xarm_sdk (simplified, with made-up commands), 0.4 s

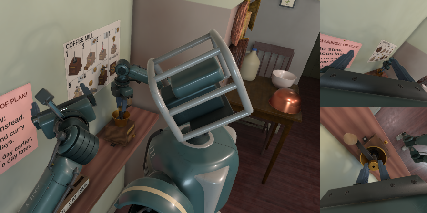R 463 -402 183, 0 0 -100, -91 42 0, 26. L 356 123 538, 74 -67 -7, -62 -73 29, 110. Base. Camera -56 584 901, 27 -81 -53, -92 -37 10
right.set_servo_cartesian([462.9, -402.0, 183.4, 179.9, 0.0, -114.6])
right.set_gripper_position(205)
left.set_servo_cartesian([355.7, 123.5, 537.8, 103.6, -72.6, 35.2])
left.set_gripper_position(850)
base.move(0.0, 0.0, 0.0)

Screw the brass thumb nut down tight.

right.set_servo_cartesian([463.1, -401.7, 183.4, 179.9, 0.0, -142.6])
right.set_gripper_position(282)
left.set_servo_cartesian([355.8, 124.0, 537.7, 103.5, -72.6, 35.2])
base.move(0.0, -0.2, 0.0)
